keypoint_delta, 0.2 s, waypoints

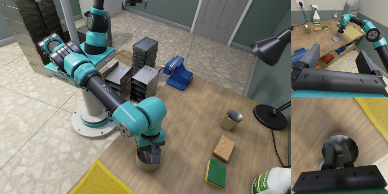R 62 572 251, 9 96 -26, -95 0 -31, 17. L -30 265 900, 22 22 -95, -97 -3 -23, 94. Camera 665, 6 73 68, 100 -8 0

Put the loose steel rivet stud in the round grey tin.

R500547501512500504490500496 L500500500
